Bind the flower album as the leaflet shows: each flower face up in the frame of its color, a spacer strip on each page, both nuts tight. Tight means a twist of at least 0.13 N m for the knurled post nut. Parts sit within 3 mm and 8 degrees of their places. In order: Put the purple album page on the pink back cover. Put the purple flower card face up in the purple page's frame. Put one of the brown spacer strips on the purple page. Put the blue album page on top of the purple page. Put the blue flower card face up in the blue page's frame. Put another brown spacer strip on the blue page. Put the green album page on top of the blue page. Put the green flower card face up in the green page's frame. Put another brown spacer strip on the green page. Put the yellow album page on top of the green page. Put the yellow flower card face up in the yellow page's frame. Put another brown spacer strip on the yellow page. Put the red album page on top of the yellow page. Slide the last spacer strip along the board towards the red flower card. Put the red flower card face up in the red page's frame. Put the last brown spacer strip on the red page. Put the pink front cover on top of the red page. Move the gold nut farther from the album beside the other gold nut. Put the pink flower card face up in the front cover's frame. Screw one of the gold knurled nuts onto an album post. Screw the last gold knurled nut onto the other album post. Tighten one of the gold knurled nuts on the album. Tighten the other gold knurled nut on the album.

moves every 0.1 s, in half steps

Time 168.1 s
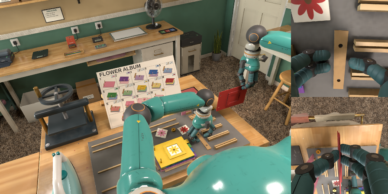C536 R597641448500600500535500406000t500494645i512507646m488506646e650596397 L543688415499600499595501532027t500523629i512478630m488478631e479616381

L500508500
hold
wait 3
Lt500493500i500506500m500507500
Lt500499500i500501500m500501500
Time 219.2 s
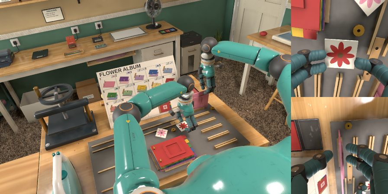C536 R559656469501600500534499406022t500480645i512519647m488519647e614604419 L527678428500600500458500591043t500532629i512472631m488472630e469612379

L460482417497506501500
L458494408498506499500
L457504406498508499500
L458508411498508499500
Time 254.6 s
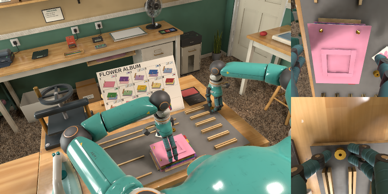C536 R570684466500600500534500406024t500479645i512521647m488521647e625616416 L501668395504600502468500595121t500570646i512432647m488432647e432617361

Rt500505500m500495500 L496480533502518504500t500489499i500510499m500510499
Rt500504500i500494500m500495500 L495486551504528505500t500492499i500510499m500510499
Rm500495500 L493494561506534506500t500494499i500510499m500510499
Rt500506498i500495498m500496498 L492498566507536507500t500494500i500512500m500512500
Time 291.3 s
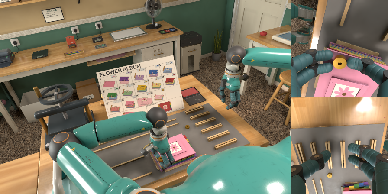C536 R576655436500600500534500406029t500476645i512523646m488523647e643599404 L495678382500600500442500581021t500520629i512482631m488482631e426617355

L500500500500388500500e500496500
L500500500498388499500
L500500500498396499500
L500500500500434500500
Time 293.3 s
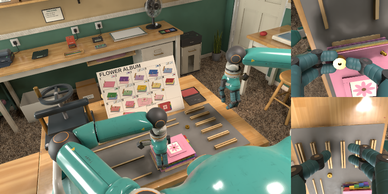C536 R576655436500600500534500406029t500476645i512523646m488523647e643599404 L495678382500600500489500599011t500517629i512489630m488488630e426617354

L501500498502612501500e502490501
L501500498502614501500
L501500498502614501500
L501500498500612500500
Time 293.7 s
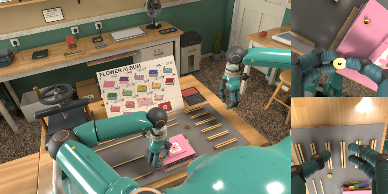C536 R576655436500600500534500406029t500476645i512523646m488523647e643599404 L495678382500600500566500575011t500517630i512489630m488489630e426615355

L501500498500612500500
L501500498502612501500
L501500498502612501500
L501500498499612502500e502492501
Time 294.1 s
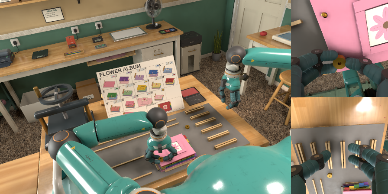C536 R576655436500600500534500406029t500476645i512523646m488523647e643599404 L495678382500600500600500491011t500517629i512489631m488489630e426616355

L501500498499612502500
L501500498502612501500
L501500498500612500500
L498500499500614500500
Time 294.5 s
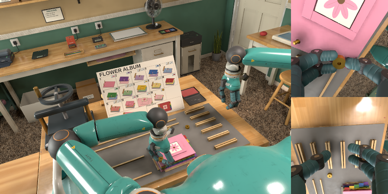C536 R576655436500600500534500406029t500476645i512523646m488523647e643599404 L496678382500600500561500421010t500516629i512489631m488489630e426615355

L500500500500614500500
L500500500502612501500e500492500
L500500500502612501500
L500500500502612501500
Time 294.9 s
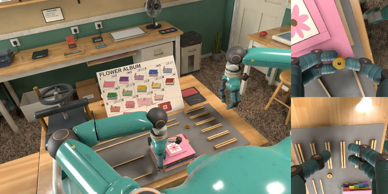C536 R576655436500600500534500406029t500476645i512523646m488523647e643599404 L496678382500600500492500400010t500516629i512489631m488489630e426614355

L500500500500612500500
L500500500500612500500
L500500500502604501500
L500500500502566501500
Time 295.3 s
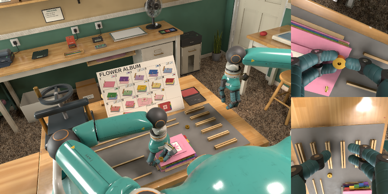C536 R576655436500600500534500406029t500476645i512523646m488523647e643599404 L495678382501600500416501445010t500516629i512489631m488489630e426614354

L500500500499526502500
Lt500495498m500504499
Lt500496498i500504498m500503499
L500500500500498500500t500497498i500503498
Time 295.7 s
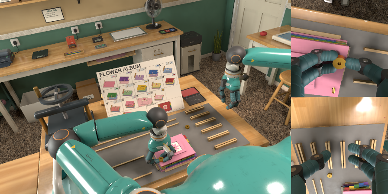C536 R576655436500600500534500406029t500476645i512523646m488523647e643599404 L495678382500600500411500455011t500516629i512489631m488489630e426614355

L500500500500496500500t500499499i500501499m500501499
L500500500500494500500t500501500i500499500m500499500
L500498500500492500500t500502500i500498500m500498500
L500498500500484500500t500503500i500497500m500497500
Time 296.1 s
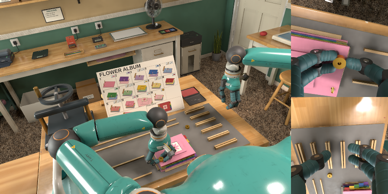C536 R576655436500600500534500406029t500476645i512523646m488523647e643599404 L496678382500600500413500451014t500518630i512488631m488487631e426614355

L500498500500448500500t500504500i500496500m500496500e500492500
L500498500500410500500t500503500
L500500500500392500500t500500499i500496500m500497500
L501502498501388498500t500499500i500497500m500498500
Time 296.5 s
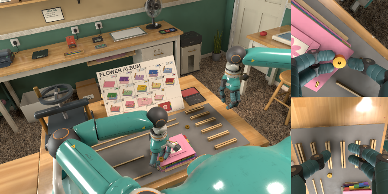C536 R576655436500600500534500406029t500476645i512523646m488523647e643599404 L496678382500600500452500412021t500521629i512484631m488483631e426614355

L500500500501388498500m500498500
L500500500498388499500t500499500e500498500
L500500500498388499500t500499500
L500500500500388500500
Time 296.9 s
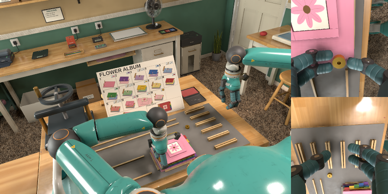C536 R576655436500600500534500406029t500476645i512523646m488523647e643599404 L496678382500600500522500403021t500520629i512482631m488482631e426614355

L500500500500388500500
L500500500500388500500
L500500500500386500500e498498499
L500500500501386498500
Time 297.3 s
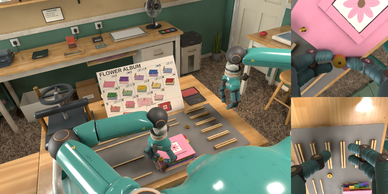C536 R576655436500600500534500406029t500476645i512523646m488523647e643599404 L496678382500600500592500461021t500520629i512482631m488482631e426615355

L500500500501388498500
L500500500498388499500
L500500500498388499500
L500500500498388499500e499496502
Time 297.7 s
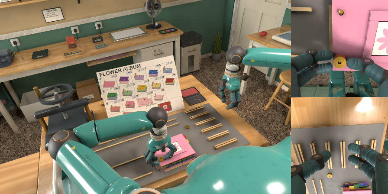C536 R576655436500600500534500406029t500476645i512523646m488523647e643599404 L495678382500600500595500532021t500520629i512482631m488482631e426616354

L500500500500388500500
L500500500500388500500
L500498500500388500500
L500500500500388500500
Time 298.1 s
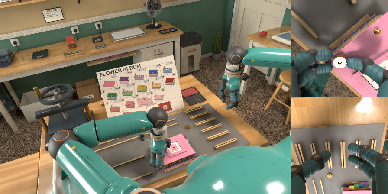C536 R576655436500600500534500406029t500476645i512523646m488523647e643599404 L495678382500600500531500595021t500520629i512482631m488482631e426616355

L500500500501388498500
L500500500499386497500e499500497
L500500500498386499500
L500500500498388499500
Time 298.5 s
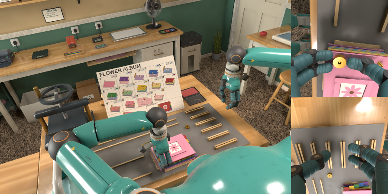C536 R576654436500600500534500406029t500476645i512523646m488523647e643599404 L495678382500600500450500586021t500520629i512482631m488482631e426616355

L501502498500388500500
L500500500500388500500
L500500500500388500500e500498500
L500500500498396499500
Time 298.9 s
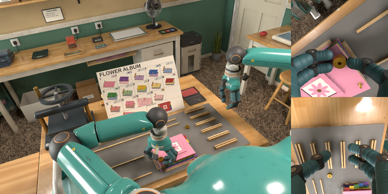C536 R576655436500600500534500406029t500476645i512523646m488523647e643599404 L495678382500600500405500531021t500520629i512482631m488482631e426617355

L500500500500434500500
L500500500500474500500
hold
hold
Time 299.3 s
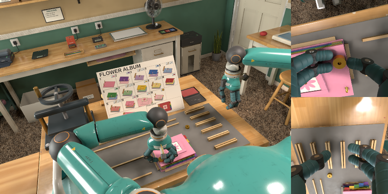C536 R576655436500600500534500406029t500476645i512523646m488523647e643599404 L496678382500600500400500491021t500520629i512482631m488482631e426617355

L500502500500504500500t500496500i500504500m500504500
L500502500500506500500t500495500i500505500m500505500
L500502500500508500500i500505500m500505500
L500500500500516500500t500501500i500505500m500505500
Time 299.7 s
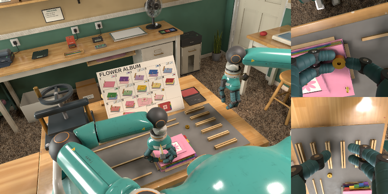C536 R576655436500600500534500406029t500476645i512523646m488523647e643599404 L495678382500600500400500494015t500517630i512485631m488485631e426617354

L502500501500552500500i500505500m500505500
L502500501500590500500i500505500m500500499
L500500500500608500500t500499499i500501499m500501499
L498500499502612501500t500495498i500502498m500501499e500492500
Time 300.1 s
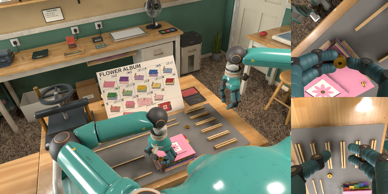C536 R576655436500600500534500406029t500476645i512523646m488523647e643599404 L496678382500600500413500549013t500519630i512489631m488488630e426617355

L500502500502614501500t500493496i500503497m500504498
L500500500500614500500t500493496i500505497m500505498
L500500500500612500500t500493497m500505498
L501500498502612501500i500505498
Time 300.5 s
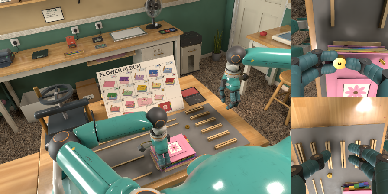C536 R576655436500600500534500406029t500476645i512523646m488523647e643599404 L495678382501600500478500598010t500516629i512489630m488489630e426616354

L501500498502612501500
L501500498501614503500e502490501
L501500498499614502500
L501500498500612500500
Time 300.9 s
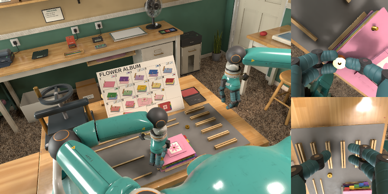C536 R576654436500600500534500406029t500476645i512523646m488523647e643599404 L495678382500600500558500582010t500516629i512489631m488489630e426615355

L501500498500612500500
L501500498502612501500
L501500498502612501500
L501500498500614500500e499494502
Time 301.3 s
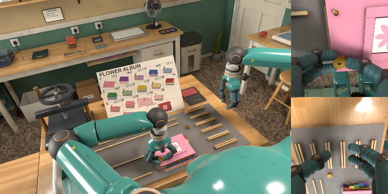C536 R576655436500600500534500406029t500476645i512523646m488523647e643599404 L496678382500600500599500513010t500516629i512489631m488489630e426615355

L501500498500614500500
L498500499500612500500
L498500499502612501500
L498500499502612501500
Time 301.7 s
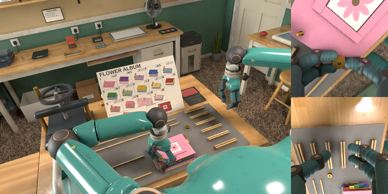C536 R576655436500600500534500406029t500476645i512523646m488523647e643599404 L496678382500600500576500435010t500516629i512489631m488489630e426615355

L500500500502612501500e502494501
L500500500500612500500
L500500500500614500500
L500500500502614501500
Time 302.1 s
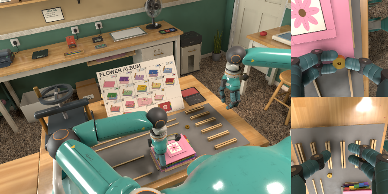C536 R576655436500600500534500406029t500476645i512523646m488523647e643599404 L496678382501600500503500400010t500516629i512489631m488489630e426614355

L500500500502612501500
L500502500499612502500e502492501
L500502500499612502500
L500500500502606501500
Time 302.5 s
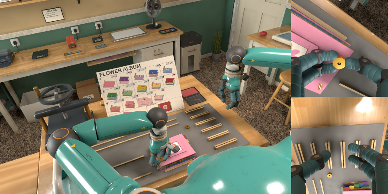C536 R576654436500600500534500406029t500476645i512523646m488523647e643599404 L495678382500600500428500431010t500516629i512489630m488489630e426613355

L500502500500566500500
L500500500500524500500t500495497m500503499
Lt500494497i500506497m500504499
Lt500495497i500505497
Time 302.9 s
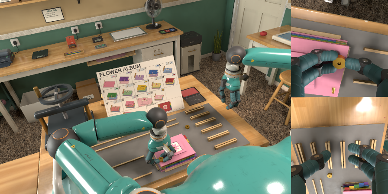C536 R576655436500600500534500406029t500476645i512523646m488523647e643599404 L495678382500600500411500455010t500516629i512489630m488489631e426613355

Lt500497498i500503498m500502499
L500500500500498500500t500499500i500501500m500501500
L500500500500496500500t500501500i500499500m500499500
L500498500500492500500t500502500i500498500m500498500
L500498500500484500500t500503500i500496500m500497500
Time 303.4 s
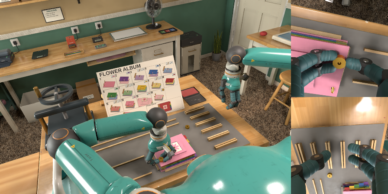C536 R576655436500600500534500406029t500476645i512523646m488523647e643599404 L495678382500600500412500453012t500517630i512488631m488488631e426613355

L500498500500448500500t500504500i500496500m500496500
L501498498500410500500i500496500m500496500
L501500498498392499500t500501500i500496500m500496500
L500500500498388499500t500499500e500496500
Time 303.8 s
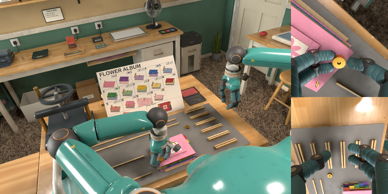C536 R576655436500600500534500406029t500476645i512523646m488523647e643599404 L496678382500600500451500413021t500521629i512483631m488483631e426614355

L499500502500388500500
L499500502500388500500
L500502500499388497500
L500500500501388498500
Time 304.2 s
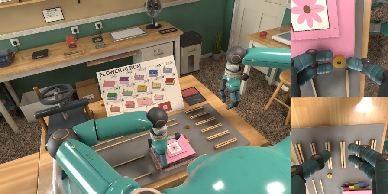C536 R576655436500600500534500406029t500476645i512523646m488523647e643599404 L495678382500600500532500405021t500520629i512482631m488482631e426614355

L500500500500388500500e502496501
L501500498498388499500
L500500500498386499500
L500500500500386500500
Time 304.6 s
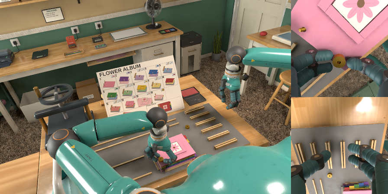C536 R576655436500600500534500406029t500476645i512523646m488523647e643599404 L495678382500600500592500460021t500520629i512482631m488482631e426614354

L500500500500388500500
L500500500500388500500
L500500500498388499500e500496500
L500500500499388497500
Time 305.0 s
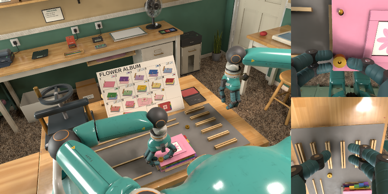C536 R576655436500600500534500406029t500476645i512523646m488523647e643599404 L496678382500600500591500541021t500520629i512482631m488482631e426615355

L500500500500388500500
L500500500500388500500
L500500500500388500500
L500500500498388499500
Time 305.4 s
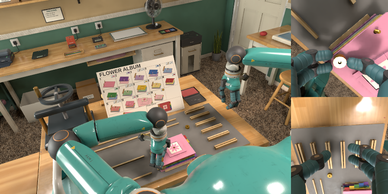C536 R576655436500600500534500406029t500476645i512523646m488523647e643599404 L495678382500600500531500595021t500520629i512482631m488482631e426615354

L500500500498388499500e500498500
L500500500500388500500
L500500500500386500500
L501500498499386497500
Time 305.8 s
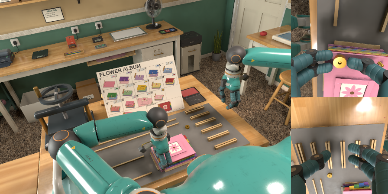C536 R576655436500600500534500406029t500476645i512523646m488523647e643599404 L495678382500600500450500587021t500520629i512482631m488482631e426615355

L500500500499388497500
L500500500500388500500e501498503
L500500500500388500500
L500500500498396499500
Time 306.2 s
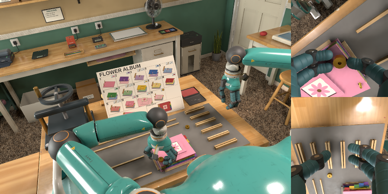C536 R576655436500600500534500406029t500476645i512523646m488523647e643599404 L496678382500600500402500522021t500520629i512482631m488482631e426616355

L500500500498434499500
L500500500500476500500
hold
L500500500500500500500
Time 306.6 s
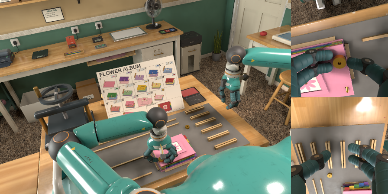C536 R576655436500600500534500406029t500476645i512523646m488523647e643599404 L496678382500600500400500493021t500520629i512482631m488482631e426616355

Lt500495500i500504500m500505500
L500502500500502500500t500494500i500505500
L500502500500506500500i500505500m500505500
L502502501500508500500t500501500i500505500m500505500
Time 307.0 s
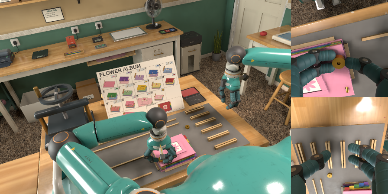C536 R575655436500600500534500406029t500476645i512523646m488523647e643599404 L495678382500600500400500494014t500517630i512486631m488486631e426617354

L502502501500516500500i500505500m500501500
L502502501500552500500t500499499i500501499m500501499
L500500500500590500500t500494497i500502498m500503498e500492500
L500500500502608501500t500491495i500504497m500506496
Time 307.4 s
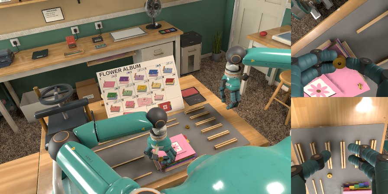C536 R576655436500600500534500406029t500476645i512523646m488523647e643599404 L495678382500600500408500540012t500517629i512488630m488488630e426616355

L500500500502612501500t500491495i500505497m500507496
L501500498502614501500t500491495i500506497
L501500498499612502500t500491496m500507497
L501500498499612502500
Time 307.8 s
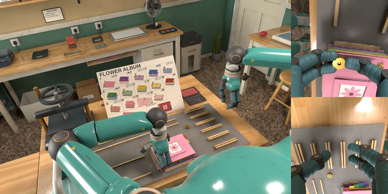C536 R576655436500600500534500406029t500476645i512523646m488523647e643599404 L495679382500600500468500595009t500516629i512489629m488489630e426616355

L501498498502612501500i500505498e502492501
L501500498502612501500
L501500498500614500500
L501500498500614500500
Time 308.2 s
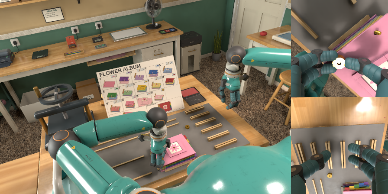C536 R576655436500600500534500406029t500476645i512523646m488523647e643599404 L495679382500600500540500592009t500515629i512489630m488489630e426615355

L501500498502612501500
L499500497502612501500e502492501
L499500497501612503500
L499500497501612503500
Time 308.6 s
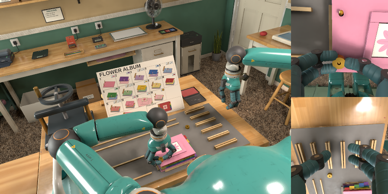C536 R576655436500600500534500406029t500476645i512523646m488523647e643599404 L496679382500600500597500523009t500515629i512489630m488489630e426614355

L499500497500614500500
L499500497500614500500
L498500499500612500500
L498500499502612501500e501492498
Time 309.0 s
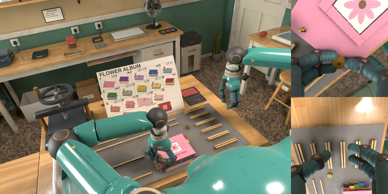C536 R576655436500600500534500406029t500476645i512523646m488523647e643599404 L496679382501600500582499443009t500515629i512489630m488489630e426615355

L498500499502612501500
L500500500502612501500
L500500500500612500500
L500500500499612502500
